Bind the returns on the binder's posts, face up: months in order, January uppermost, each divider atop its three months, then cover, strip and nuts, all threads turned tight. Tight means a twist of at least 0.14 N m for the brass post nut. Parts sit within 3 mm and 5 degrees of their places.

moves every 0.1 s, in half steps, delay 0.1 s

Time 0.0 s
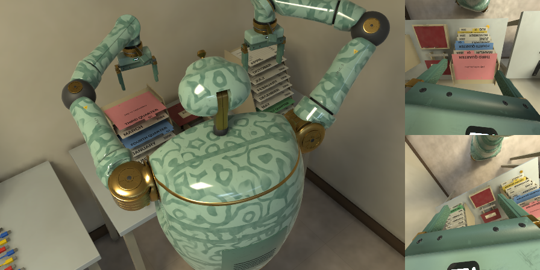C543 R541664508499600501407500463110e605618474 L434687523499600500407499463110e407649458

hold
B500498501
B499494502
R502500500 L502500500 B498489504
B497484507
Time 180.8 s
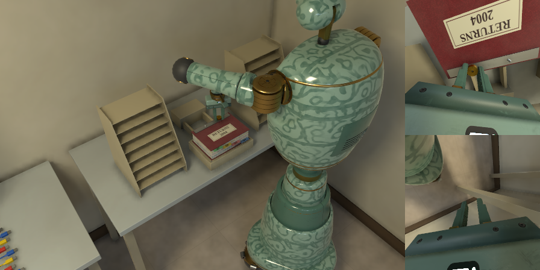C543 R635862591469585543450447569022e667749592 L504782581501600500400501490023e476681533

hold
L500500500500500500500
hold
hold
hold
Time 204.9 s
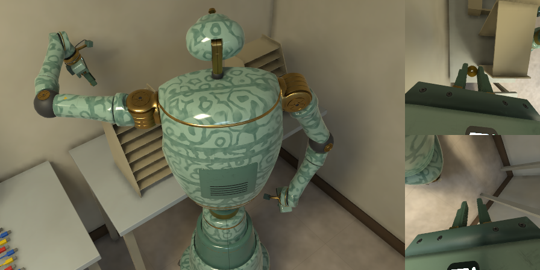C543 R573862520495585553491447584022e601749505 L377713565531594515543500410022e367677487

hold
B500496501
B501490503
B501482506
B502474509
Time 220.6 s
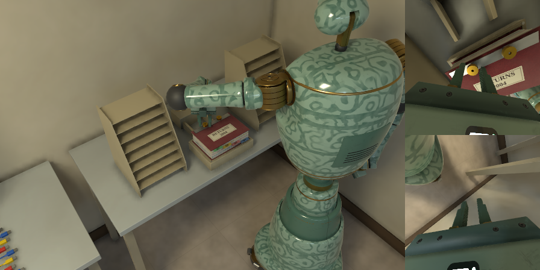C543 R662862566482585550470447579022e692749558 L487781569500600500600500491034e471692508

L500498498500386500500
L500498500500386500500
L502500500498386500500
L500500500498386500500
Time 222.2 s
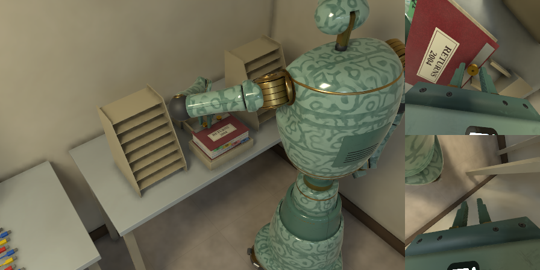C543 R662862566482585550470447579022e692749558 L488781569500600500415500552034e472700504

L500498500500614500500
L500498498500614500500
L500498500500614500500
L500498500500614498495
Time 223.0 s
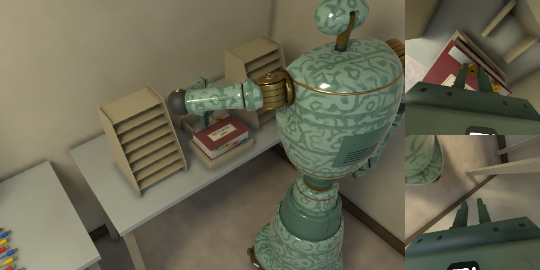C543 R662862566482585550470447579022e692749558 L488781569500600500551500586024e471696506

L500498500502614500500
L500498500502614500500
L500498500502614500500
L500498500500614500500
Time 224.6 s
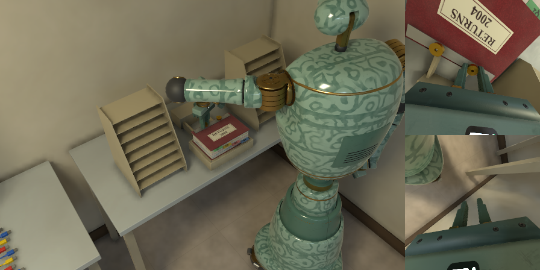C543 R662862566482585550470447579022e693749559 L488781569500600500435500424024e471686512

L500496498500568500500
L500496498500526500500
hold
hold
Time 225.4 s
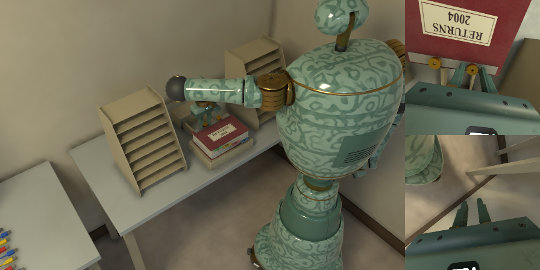C543 R662862566482585550470447579022e693749559 L488781569500600500422500437034e471686511

L500500500500386500500e501510496
L500500500500386500500
L500500500500386500500
L500502498500386500500
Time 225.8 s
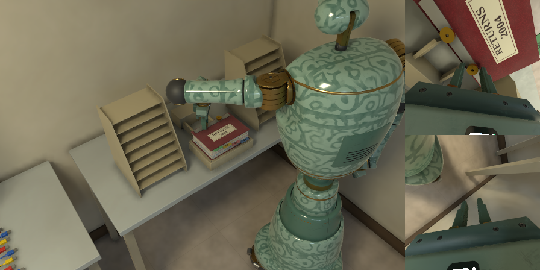C543 R662862566482585550470447579022e692749558 L488781569500600500493500400034e471688510

L500500500500386502500
L502498500500386502500
L502498500500386500500e499506496
L500500500500386500500
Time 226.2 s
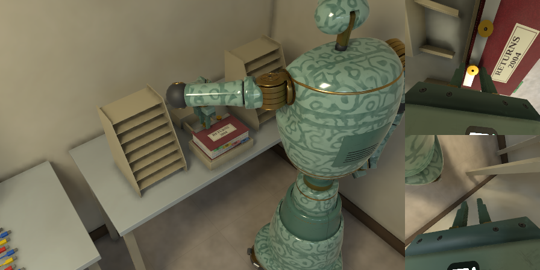C543 R662862566482585550470447579022e692749558 L488781569500600500569500428034e471691509

L500500500498386500500
L500500498498386500500
L500498500500386500500
L500500500500386502500
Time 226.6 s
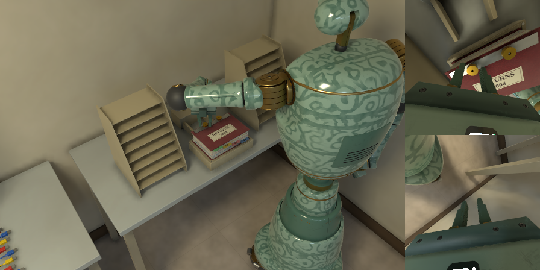C543 R662862566482585550470447579022e693749559 L488781569500600500600500502034e471693508

L502500500500386502500
L502500500500386500500e501506496
L500498500500386500500
L500500500498388500500
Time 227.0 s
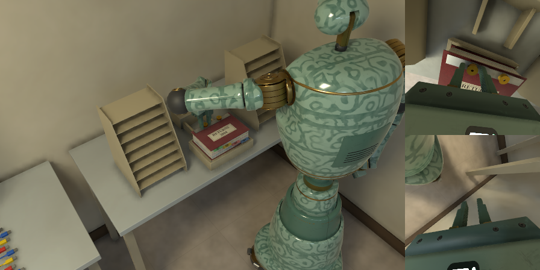C543 R662862566482585550470447579022e692749558 L488781569500600500566500575034e471695506

L500500500498386500500
L500500500500386500500
L500498498500386500500
L502498498500386500500
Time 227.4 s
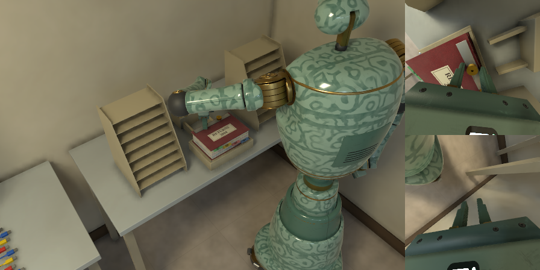C543 R662862566482585550470447579022e692749558 L487781569500600500500500600034e471697505

L502500500498386500500e500504498
L500500500498394500500
L500500500500432500500
L500498500500474500500
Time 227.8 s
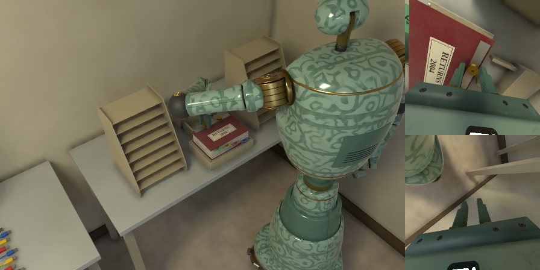C543 R662862566482585550470447579022e693749559 L488781569500600500421500561034e472699504

hold
hold
L500500500500546500485
L500500500500592500500
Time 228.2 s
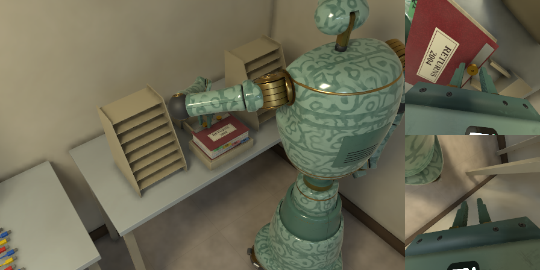C543 R662862566482585550470447579022e693749559 L487781569500600500414500552034e472699504

L500500500502614500500
L500500500502614500500
L500500500502614500500
L500500500500614500500
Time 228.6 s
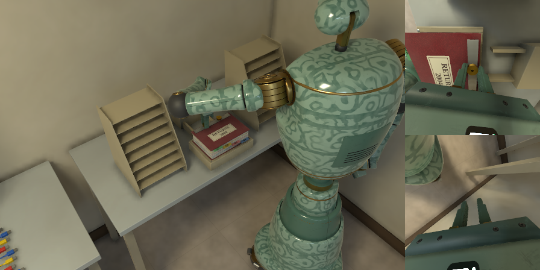C543 R662862566482585550470447579022e693749559 L488781569500600500471500596024e471698505

L500500500500614500500e498482509
L500500500502614500500
L500500500502614500500
L500498500502614500500
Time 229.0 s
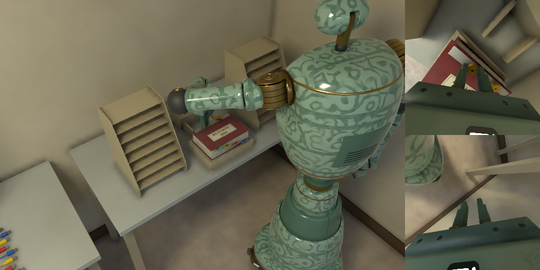C543 R662862566482585550470447579022e692749558 L488781569500600500550500586024e471695506

L500498500500614500500
L500498500500614500500
L500500500502614500500
L500500500502614500500
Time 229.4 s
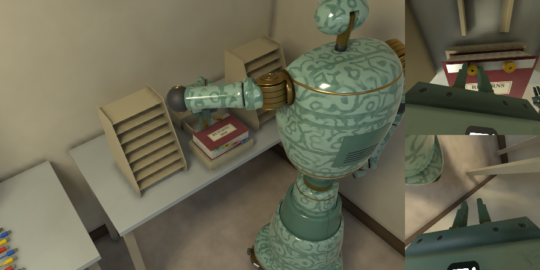C543 R662862566482585550470447579022e692749558 L488781569500600500595500531023e471693508

L500498500502614500500
L500498500500614500500e500484508
L500498500500614500500
L500498500500614498500
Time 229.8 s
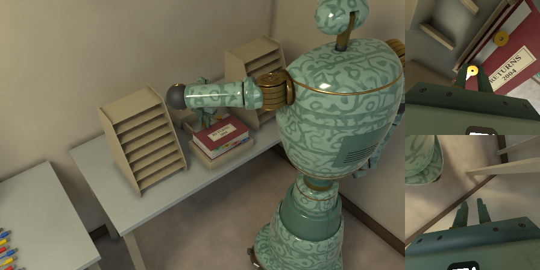C543 R662862566482585550470447579022e692749558 L488781569500600500587500451023e471691509

L500498500500614498500
L500498500500614500500
L500498500502614500500
L500498500502614500500e500482508
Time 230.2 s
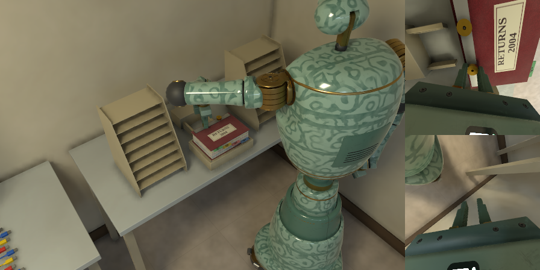C543 R662862566482585550470447579022e692749558 L488781569500600500513500401023e471689510

L500498500500614500500
L500498500500614500500
L500498500500614500500
L500498500500606500500
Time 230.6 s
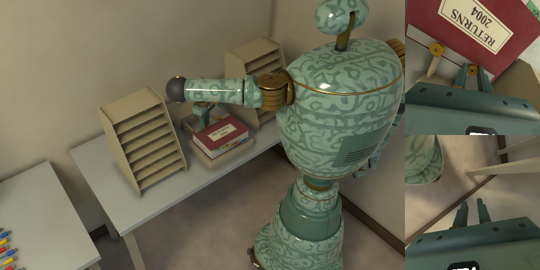C543 R662862566482585550470447579022e692749558 L488781569500600500436500423023e471686512

L500498500500568500500
L500498500500526500500
hold
hold
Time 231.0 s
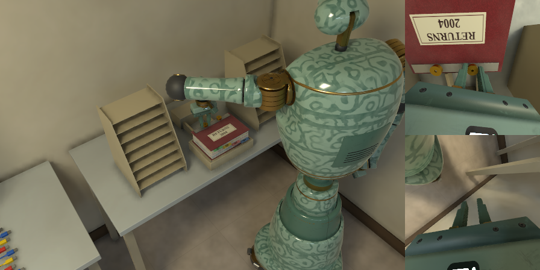C543 R662862566482585550470447579022e692749558 L488781569500600500407500465023e471685513

L500498500500454500511
L500498500500408500500
L500498498500386500500
L500500498500386500500
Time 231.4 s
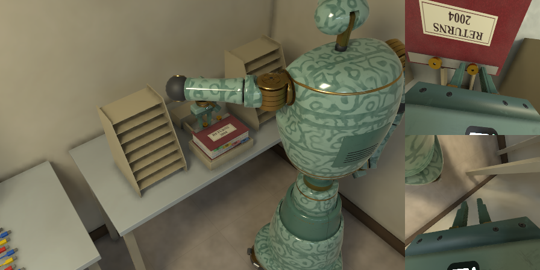C543 R662862566482585550470447579022e692749558 L488781569500600500422500437034e471686512

L500500500500386500500
L500500500500386500500
L500500500500386500500e499504496
L502500498498386500500
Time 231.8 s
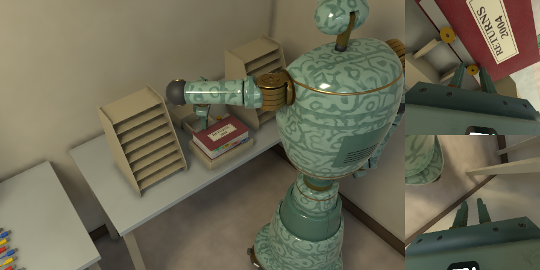C543 R662862566482585550470447579022e692749558 L487781569500600500494500400034e471689510

L502498500498386500500
L500500500500386500500
L500500500500388502500
L500500498500388502500
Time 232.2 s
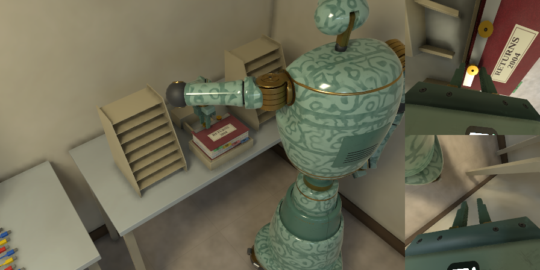C543 R662862566482585550470447579022e693749559 L488781569500600500569500428034e471690509

L502498500500386500500
L500498500500386500500
L500500500500386500500
L500500500498386500500e502506498
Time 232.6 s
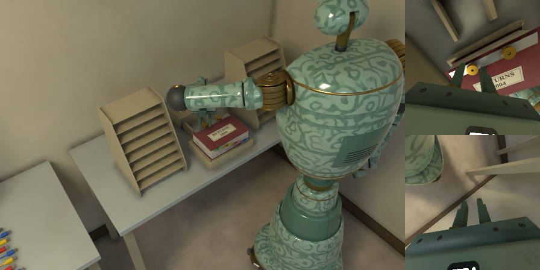C543 R662862566482585550470447579022e693749559 L488781569500600500600500502034e471693507

L500500500498386500500
L502498500500386500500
L502500498500386502500
L500500500498386502500
